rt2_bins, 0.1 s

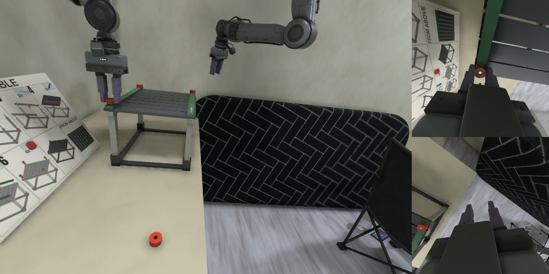R 374 -313 303, 20 -10 -98, -1 -100 10, 36. L 278 290 232, -1 0 -100, -71 -70 0, 27. Base. Camera -288 524 381, 57 -71 -40, -74 -66 12

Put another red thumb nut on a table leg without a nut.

0 128 128 128 128 128 128 157 128 128 128 128 128 83 203 128 128 128
